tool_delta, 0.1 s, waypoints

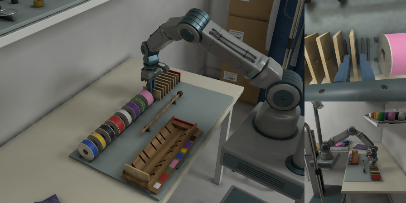R -19 835 1305, 0 100 0, -52 0 -85, 17. Base. Camera 897, -1 57 82, 100 2 0

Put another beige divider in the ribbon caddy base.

R500500500500500500483 B500500500
